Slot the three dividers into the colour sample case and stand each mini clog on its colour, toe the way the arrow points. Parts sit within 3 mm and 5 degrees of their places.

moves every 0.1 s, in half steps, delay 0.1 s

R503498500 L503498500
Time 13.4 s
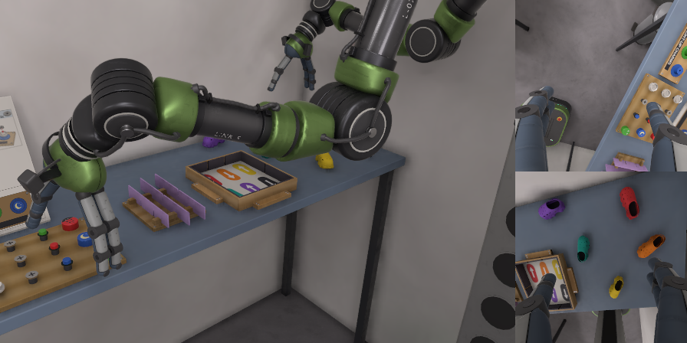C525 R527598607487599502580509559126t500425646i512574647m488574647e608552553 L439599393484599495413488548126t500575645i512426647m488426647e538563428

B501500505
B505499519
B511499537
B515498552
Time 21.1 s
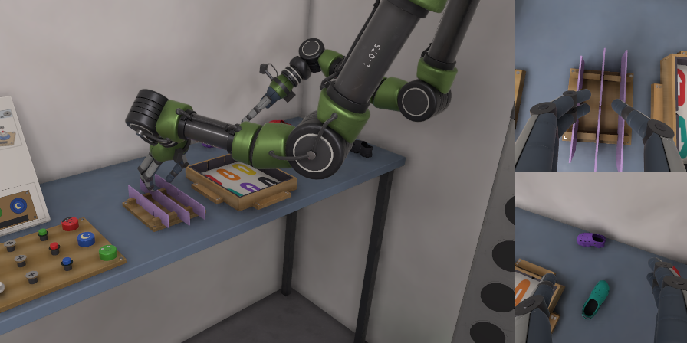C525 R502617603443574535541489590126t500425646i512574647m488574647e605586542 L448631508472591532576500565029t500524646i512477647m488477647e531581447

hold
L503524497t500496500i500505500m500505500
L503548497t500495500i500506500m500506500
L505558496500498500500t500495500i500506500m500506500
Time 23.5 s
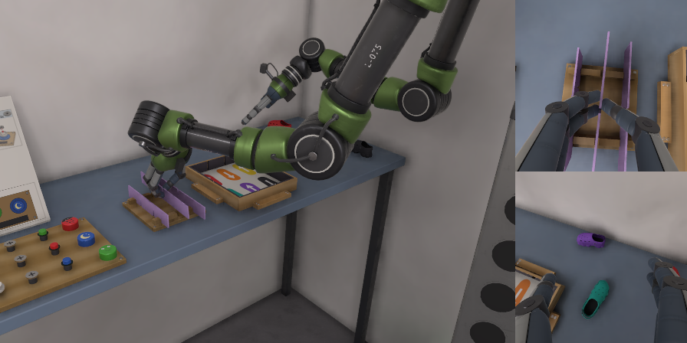C525 R502617603443574535541489590126t500425646i512574647m488574647e605586542 L449634508472591532575500566000t500507644i512493646m488493646e532581447

L540460535498500501500
L567476557
L588486575496498499500
L604490588496498499500
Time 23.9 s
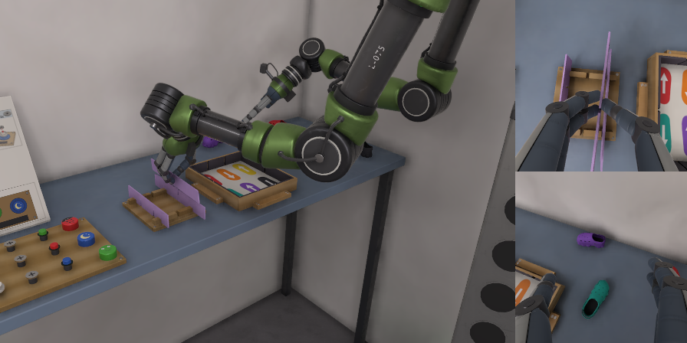C525 R502617603443574535541489590126t500425646i512574647m488574647e605586542 L458629516472591530575501566000t500507644i512493646m488493646e537583448

L610494594494498500500
L613496597
L613494597496498501500
L612494594496498499500
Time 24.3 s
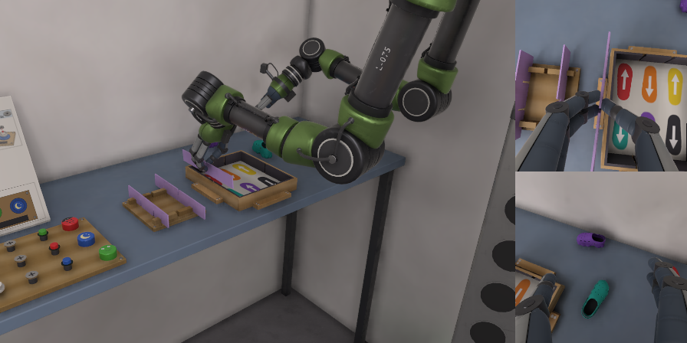C525 R503617603443574535541489590126t500425646i512574647m488574647e605586542 L476628532471592526574504567000t500507644i512493646m488493646e545584450

R501498497 L609494591496498499500
L597496582t500487494i500513494m500513494
L582496568498500501500
L560504549498500501500
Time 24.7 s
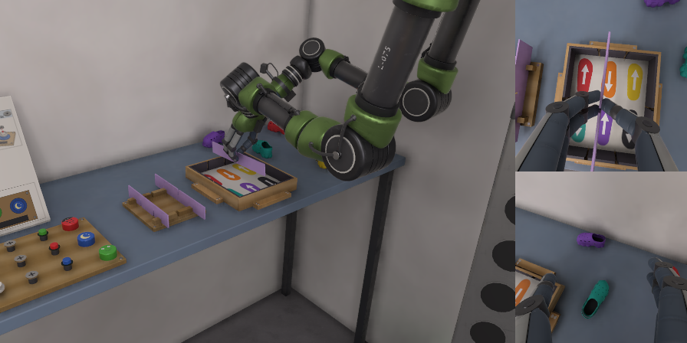C525 R503617603443574535541489590126t500425646i512574647m488574647e605586542 L493628547471593524573506568000t500507644i512493646m488493646e549584453

L538516529
L520520514
L508516504
hold
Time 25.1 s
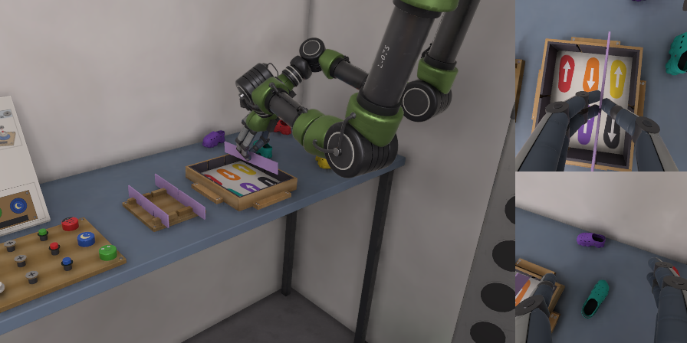C525 R503617603443574535541489590126t500425646i512574647m488574647e605586542 L498631551471593523573507568000t500507644i512493646m488493646e550584455

hold
hold
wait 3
L501500497499498503500
L501504497498498505500
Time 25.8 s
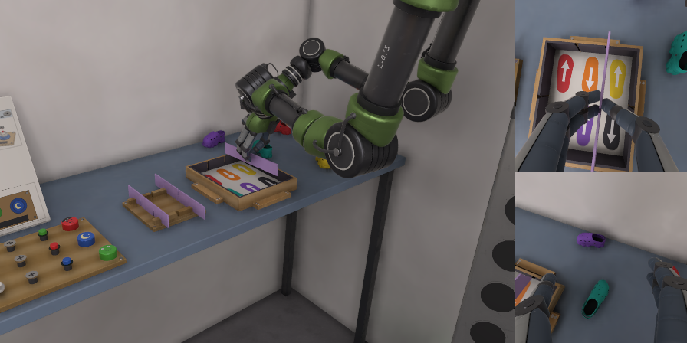C525 R503617603443574535541489590126t500425646i512574647m488574647e605586542 L498631551470593523573507568000t500507644i512493646m488493646e550584454

L501508497498498505500
L501510497
L499512498
L500512500
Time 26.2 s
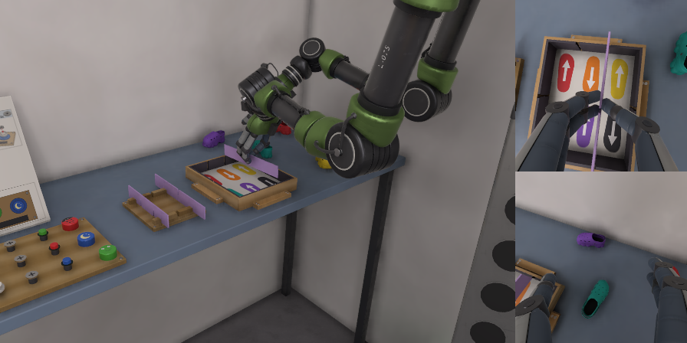C525 R503617603443574535541489590126t500425646i512574647m488574647e605586542 L498633551468592521573509568000t500507644i512493646m488493646e550584454

L498508501
L499504503
L500504500501500502500
L501506497504500505500
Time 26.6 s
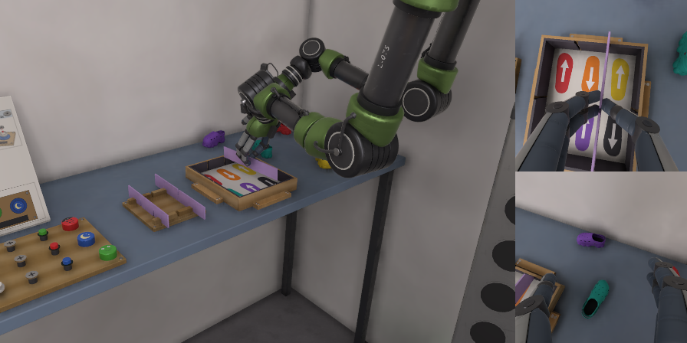C525 R503617603443574535541489590126t500425646i512574647m488574647e605586542 L498634551468592521572509568000t500507644i512493646m488493646e550584455

L502510495506500506500
L502512495506500506500
L503514497506500504500
L503518497
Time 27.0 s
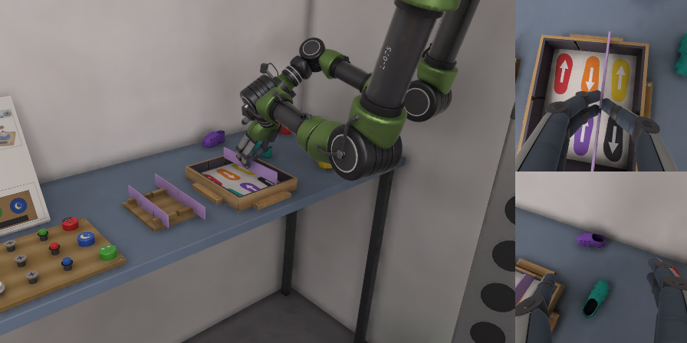C525 R503617603443574535541489590126t500425646i512574647m488574647e605586542 L498636551465590524572509569000t500507644i512493646m488493646e552585452

L503520497
L501522497
L501522497
L501518497
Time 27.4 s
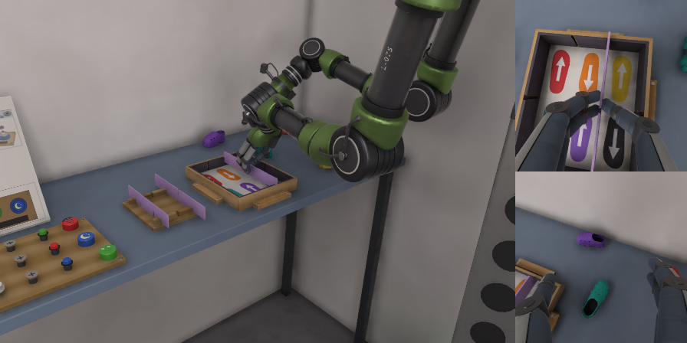C525 R503617603443574535541489590126t500425646i512574647m488574647e605586542 L498640551465590525572509569000t500507644i512493646m488493646e552585452

L501514497
hold
L502504499
hold
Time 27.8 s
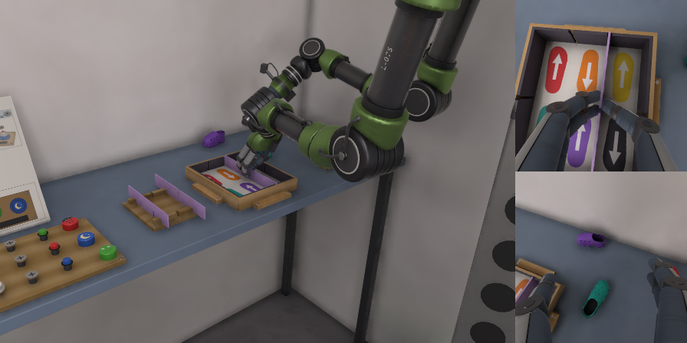C525 R503617603443574535541489590126t500425646i512574647m488574647e605586542 L498642551465590525572509569000t500507644i512493646m488493646e552585452

hold
hold
L499498498t500493497i500507497m500507497
Lt500501500i500501500m500501500
Lt500501500i500499500m500498500
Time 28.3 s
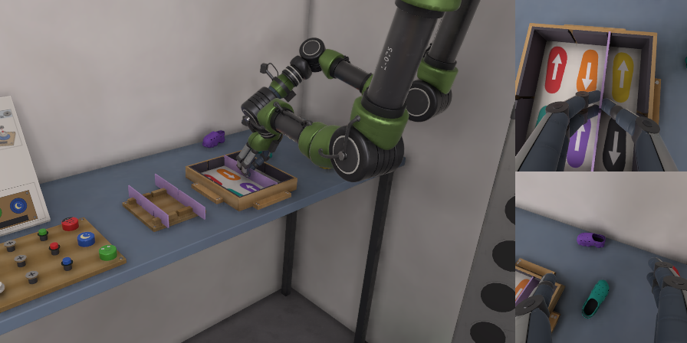C525 R503617603443574535541489590126t500425646i512574647m488574647e605586542 L498642551465590525572509569000t500508645i512492647m488492646e552585452

Lt500502500i500497500m500497500
L502498499t500503500i500496500m500496500
L502496499t500508500i500491500m500492500
L502484499t500513500i500487500m500487500
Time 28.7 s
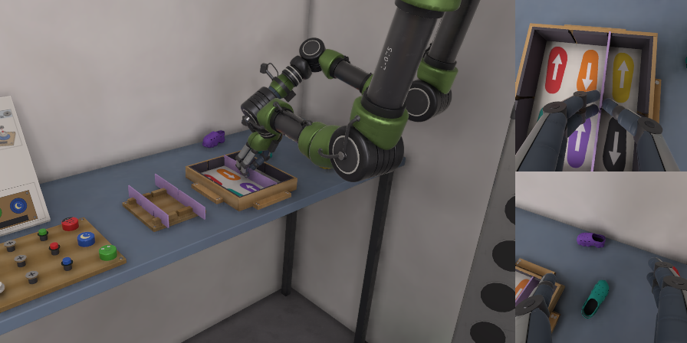C525 R503617603443574535541489590126t500425646i512574647m488574647e605586542 L498642551465590525572509569008t500513645i512488647m488488647e552585452

L501472497
L497454492
L489444487503500501500
L468448471508502504500t500501501
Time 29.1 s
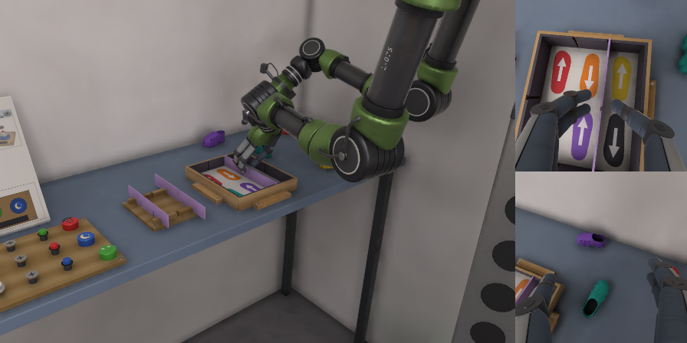C525 R503617603443574535541489590126t500425646i512574647m488574647e605586542 L497636550465590525572509569029t500523645i512477647m488477647e552585451

L447462453510502505500
L421480428515504505500
L403490412517504507500
L390496401520504510500
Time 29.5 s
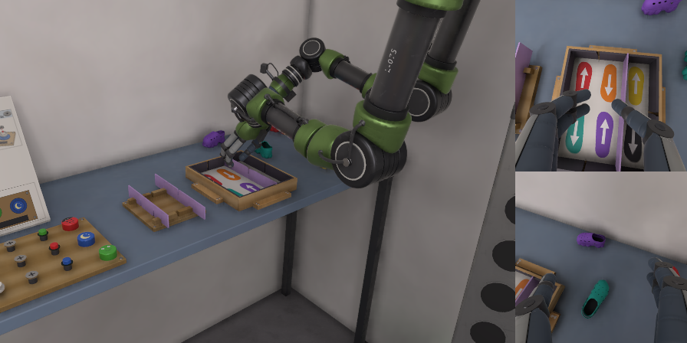C525 R503617603443574535541489590126t500425646i512574647m488574647e605586542 L486631540463587533573506568030t500524646i512477647m488477647e552586446

L387498398520504510500
L388498400519504510500
L392498405519504510500
L408498420516502509500
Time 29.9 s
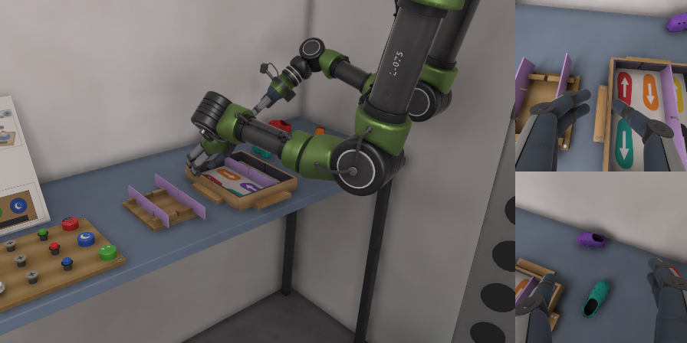C525 R503617603443574535541489590126t500425646i512574647m488574647e605586542 L466630524459580544575502566030t500524646i512477647m488477647e550586443

L428500436513500506500
L455508457508500504500
L476516475503500503500
L490516489
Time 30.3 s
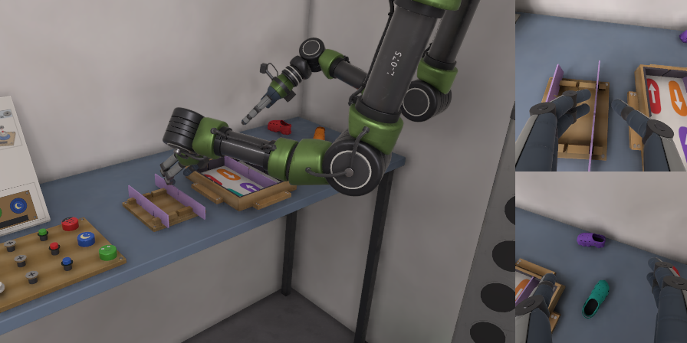C525 R502617603443574535541489590126t500425646i512574647m488574647e605586542 L456632515458576549575500566030t500524646i512477647m488477647e546585442

L497508497501500502500
hold
hold
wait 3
L501524497t500494500i500505500m500505500
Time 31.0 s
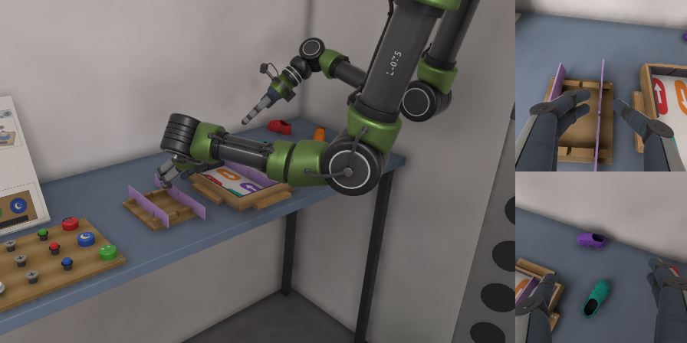C525 R503617603443574535541489590126t500425646i512574647m488574647e605586542 L455633515457575550575500566030t500524646i512477647m488477647e546585442

L501546497
L501552497t500494500i500505500m500505500
L501540497t500496500i500505500m500505500
L503522497t500497499i500502500m500502500
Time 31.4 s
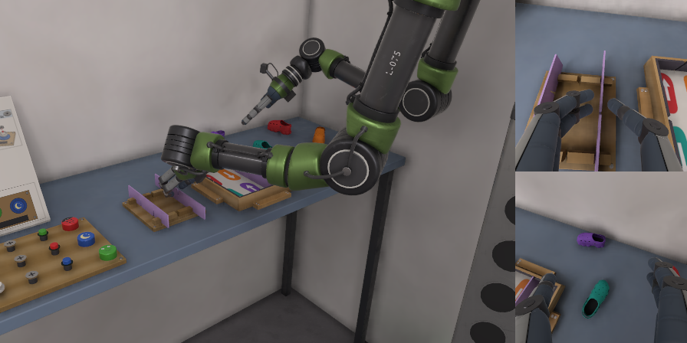C525 R503617603443574535541489590126t500425646i512574647m488574647e605586542 L455640515457575550576500566017t500517646i512483647m488483647e545585442

Lt500492497i500506498m500506498
L502502499t500499500i500502500m500502500
hold
Lt500503501
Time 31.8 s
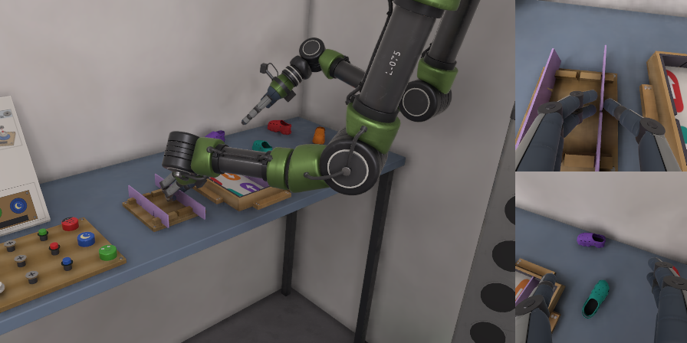C525 R503617603443574535541489590126t500425646i512574647m488574647e605586542 L455642515457575550575500566011t500514645i512486646m488486646e545585442

hold
Lt500495500i500505500m500505500
Lt500495500
L502500499t500495500i500505500m500505500
Lt500495500i500505500m500505500
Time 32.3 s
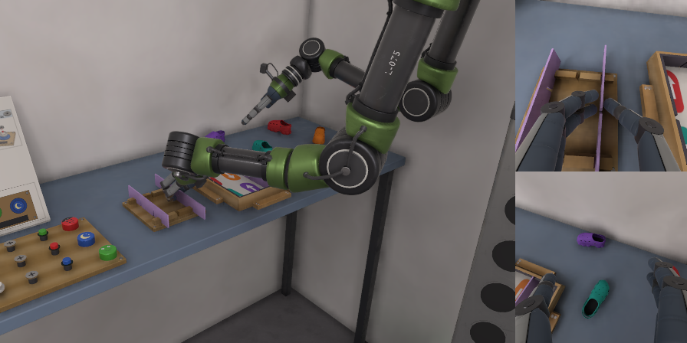C525 R503617603443574535541489590126t500425646i512574647m488574647e605586542 L455642515457575550575500566004t500511645i512489647m488489647e545585443

Lt500495500i500505500m500505500
Lt500499500i500503500m500503500
L501496497t500494497i500505498m500504498
L501494497t500488493i500509495m500509495
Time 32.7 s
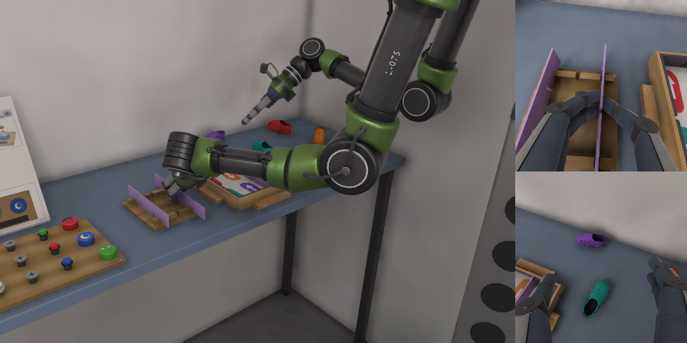C525 R503617603443574535541489590126t500425646i512574647m488574647e605586542 L455642515457575550575500566000t500509646i512492648m488492647e545585443

L502484499t500484491i500512493m500512494
L502470499i500512494
L504454501i500513494
L508444504t500486493
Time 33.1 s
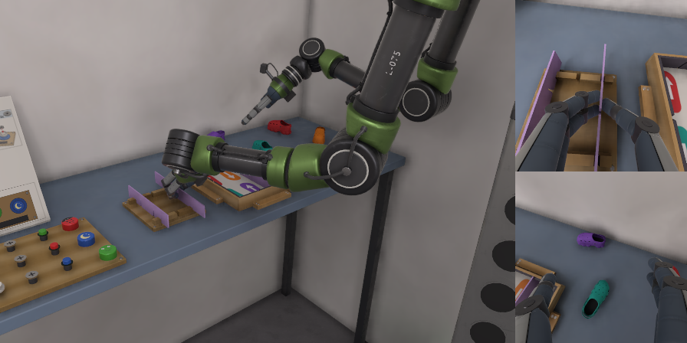C525 R502617603443574535541489590126t500425646i512574647m488574647e605586542 L456639515457575549575500566000t500507644i512492646m488493646e546585442

L521446518498500501500
L540460535496498499500
L567474557496498499500
L588484575494496500500
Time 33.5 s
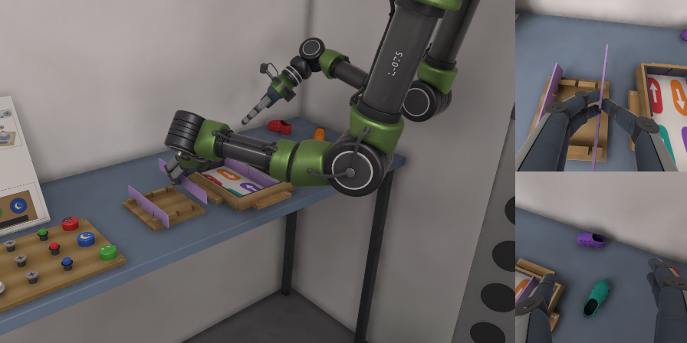C525 R503617603443574535541489590126t500425646i512574647m488574647e605586542 L460631518457576548575501566000t500507644i512492646m488493646e549586442

L603490586494496500500
L607492591494496500500
L600494583494496500500
L582494568
